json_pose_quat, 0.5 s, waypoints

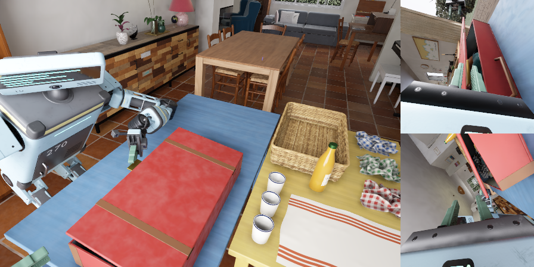R 526 -397 187, 22 98 0, -38 9 -92, 40. L 457 -3 152, 49 -85 -19, -10 17 -98, 19. Base. Camera 967 -540 740, -35 77 -54, 90 44 4
{"right": {"position": [0.526, -0.397, 0.187], "rotation": [0.705, -0.673, 0.215, 0.062], "gripper": 0.040}, "left": {"position": [0.457, -0.003, 0.152], "rotation": [0.162, -0.198, 0.746, -0.615], "gripper": 0.019}, "base": [0.000, 0.000, 0.000]}

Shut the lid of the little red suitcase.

{"right": {"position": [0.457, -0.400, 0.202], "rotation": [0.706, -0.673, 0.213, 0.063]}, "left": {"position": [0.455, -0.003, 0.125], "rotation": [0.156, -0.203, 0.766, -0.589], "gripper": 0.018}}
